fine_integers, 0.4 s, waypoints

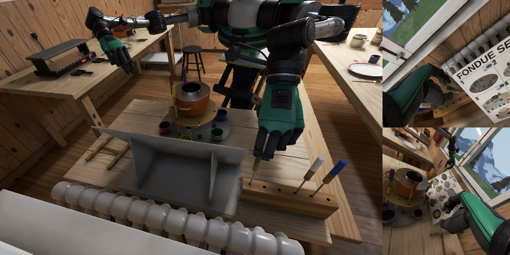R 657 -229 994, 6 24 -97, 26 93 25, 22, tips 15 28 124, 23 65 126, 6 65 125, -10 41 66, -22 39 59. L 744 329 960, -3 -1 -100, -94 -34 3, 22, tips 15 -28 125, 23 -66 126, 7 -65 126, -10 -40 66, -21 -39 60. Base. Camera 1034 368 1261, -58 -47 -67, -58 81 -7
65670,-22898,99377,4125,30619,3935,2184,1477,2825,12424,2317,6517,12569,631,6503,12484,-987,4067,6552,-2160,3903,5904,74366,32852,95991,25477,-17964,-294,2235,1482,-2813,12496,2344,-6560,12568,664,-6535,12588,-963,-4024,6604,-2102,-3894,5954,0,0,0

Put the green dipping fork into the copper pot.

65658,-22875,99395,4124,30618,3931,2176,1471,2884,12461,2319,6512,12570,630,6518,12491,-988,4067,6562,-2076,3861,5986,74356,32824,93867,25487,-17958,-259,679,1493,-3699,12397,2344,-5825,12470,662,-5750,12491,-966,-4030,6604,-2122,-3938,5916,-1,4,-2
